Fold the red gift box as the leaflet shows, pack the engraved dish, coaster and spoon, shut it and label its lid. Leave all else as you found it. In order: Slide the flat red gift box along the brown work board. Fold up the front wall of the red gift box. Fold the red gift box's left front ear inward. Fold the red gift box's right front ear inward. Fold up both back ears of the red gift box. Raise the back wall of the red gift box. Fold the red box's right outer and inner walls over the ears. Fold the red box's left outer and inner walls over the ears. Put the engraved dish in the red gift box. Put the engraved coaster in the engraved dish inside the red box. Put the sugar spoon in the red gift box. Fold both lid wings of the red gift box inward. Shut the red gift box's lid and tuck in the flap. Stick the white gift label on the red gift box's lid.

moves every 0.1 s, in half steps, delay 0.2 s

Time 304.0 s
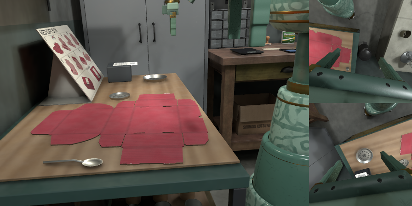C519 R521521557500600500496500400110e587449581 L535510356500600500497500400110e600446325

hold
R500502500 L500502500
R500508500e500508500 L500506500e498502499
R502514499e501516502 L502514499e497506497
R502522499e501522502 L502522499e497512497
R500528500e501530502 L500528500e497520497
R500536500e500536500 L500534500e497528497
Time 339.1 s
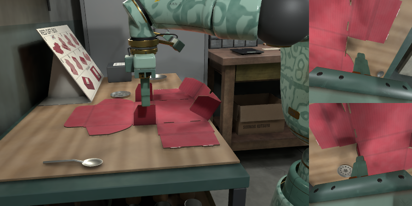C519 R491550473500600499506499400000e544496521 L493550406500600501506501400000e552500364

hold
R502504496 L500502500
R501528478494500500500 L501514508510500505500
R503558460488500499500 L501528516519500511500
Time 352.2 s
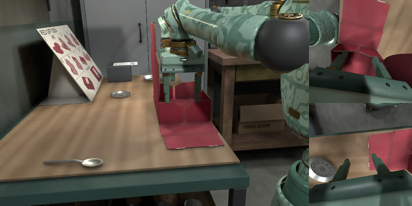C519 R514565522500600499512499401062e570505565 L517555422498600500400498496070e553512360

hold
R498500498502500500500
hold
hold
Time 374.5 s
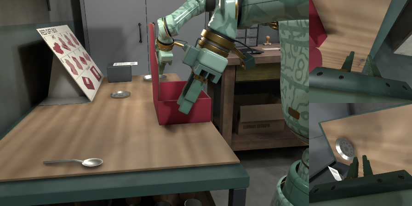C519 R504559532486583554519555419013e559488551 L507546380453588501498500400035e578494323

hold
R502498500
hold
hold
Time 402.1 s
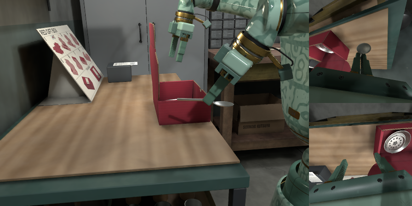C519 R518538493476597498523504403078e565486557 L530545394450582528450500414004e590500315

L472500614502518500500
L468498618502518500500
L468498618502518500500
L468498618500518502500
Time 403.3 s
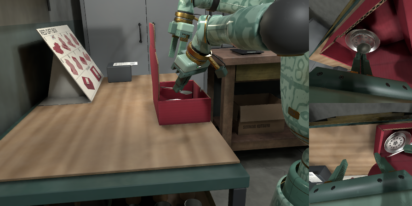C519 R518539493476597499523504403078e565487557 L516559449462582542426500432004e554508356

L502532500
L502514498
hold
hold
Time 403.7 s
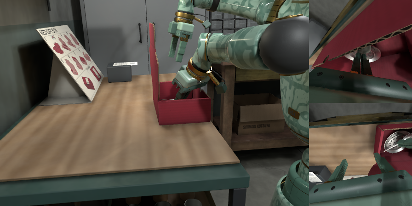C519 R518539493476597498523504403078e565487557 L516566449461582542426500432004e555513356

L500500500
L500500500500500500517
hold
hold
hold
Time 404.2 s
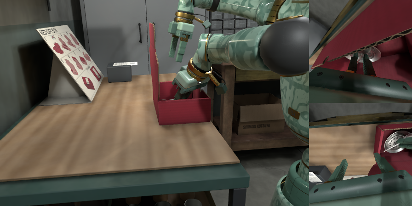C519 R518539493476597498523504403078e565487557 L516566449461582542426500432021e555513356

L507478492
L517442481
L524416476
L522406477
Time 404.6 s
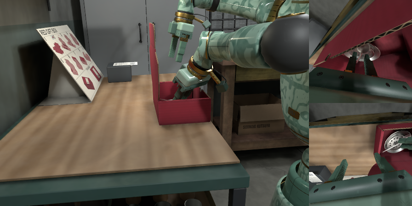C519 R518539493476597498523504403078e565487557 L517561448461582542426500432021e555509354

L515424483
L509462493
hold
hold
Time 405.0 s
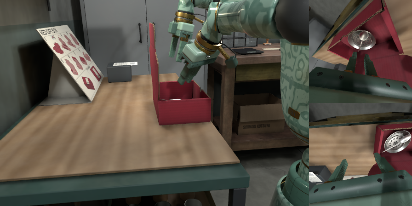C519 R518539493476597498523504403078e565487557 L521546444461582542426500432021e557500350

hold
hold
R509468523500484496460 L510458503500500500512
R515440547502468494460 L522420505498502498500
R517446553504456494460 L546416509488512493500
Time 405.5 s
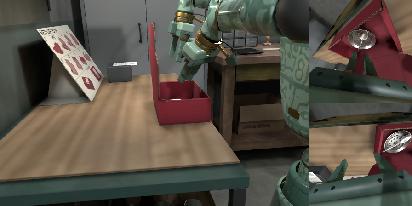C519 R519536495477597498528504404076e567486559 L521543444461582542426500432030e557497350

R511470545507448492489 L562438506481524489500
R496484528507444490500 L547460489473530484500
R485486509507444490500 L522472473471534484500
R473484486509444493500 L487476455471534486500
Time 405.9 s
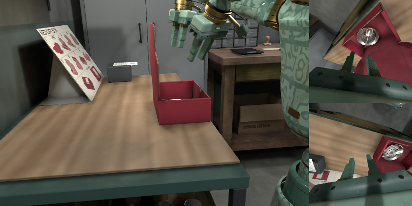C519 R521528504483598493561505421034e572487564 L532529444473589536417498444033e558484353

R460480467510444495500 L458478439471532488500
R451478453510444497500 L437478430473528490500
R450478445508444497500 L429478429476524492500
R448476442510444497500 L426478431476524496500
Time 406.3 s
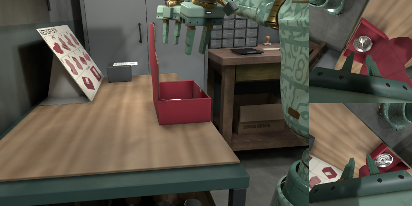C519 R512524498491599494588505453034e563485555 L524524433489597521406496466033e559480355

R448476444510446499500 L424478431474524498500
R448476444510446501500 L425478429474524498500
R451478449510448503500 L430478433476524498500
R470486466506466502500 L455486457484514501500
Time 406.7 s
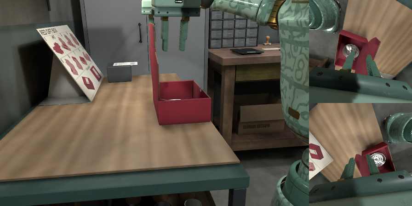C519 R501519486495600498600505494034e552483537 L508519418495600506401496485033e557479361

R491494487
R500496500 L500498500
hold
hold
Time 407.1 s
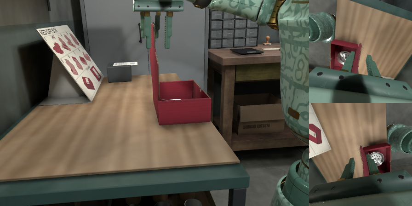C519 R497518482495600499599505509034e549483530 L502517412495600499401495491033e556478364

hold
hold
R502522502 L500524500500502500500
R502548502 L500548500
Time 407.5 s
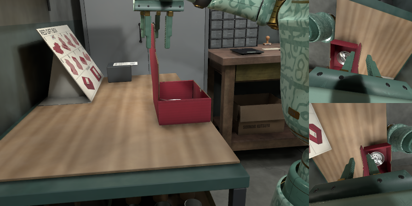C519 R497518482494600499599506509034e549483530 L502517412494600499401494491033e556478364

R500560500 L498558502
R500552500 L498552502
R502530500500502500500 L502532500
R502510500
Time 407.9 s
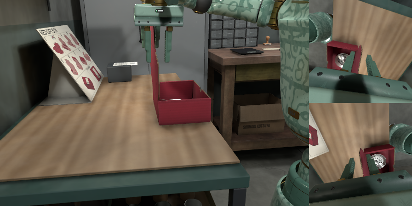C519 R496529482494600499599506508034e548490533 L502529413495600499400495492033e555485362

hold
hold
R502498500500500500466 L500498500500500500466
hold
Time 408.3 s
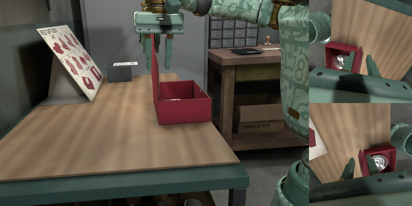C519 R497530482494600500600506508034e548491533 L502530412495600499400494492033e555486361

hold
hold
R502498500500504500500 L504498500500498500500
R512500501498522502500 L512498501502480502500
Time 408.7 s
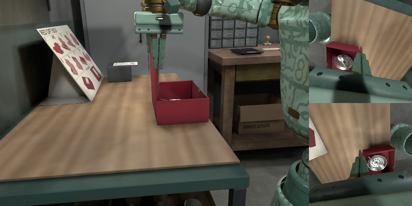C519 R497530482495600500600505508002e548491533 L502530412494600499400494492002e555486362

R522500499496540506500 L522500503502460504500
R526500498495550508500 L526500506504450506500
R526500496494552506500 L526500508506448504500
R524500494494552506500 L523500510506448504500
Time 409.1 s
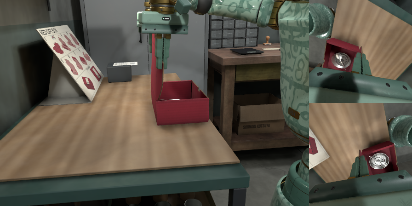C519 R500530482492600500598508482002e550489536 L505530413491600499406491468002e556483359

R524500494494552506500 L521500509506448504500
R525502492492552505500 L521500511506448504500
R523502489492552505500 L519500513508448505500
R521502487492552505500 L519502513508448505500
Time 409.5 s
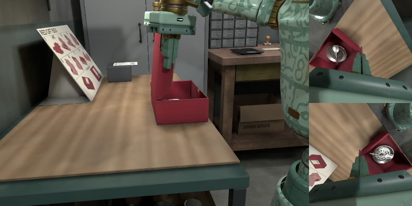C519 R505531481488599499584510446002e553485540 L510530415487599499425490434002e559478357

R519502485492552505500 L517502515508448505500
R517502483492552505500 L515502517508446505500
R517502483490552505500 L515502517508448505500
R515502483489552507500 L513500517510448505500
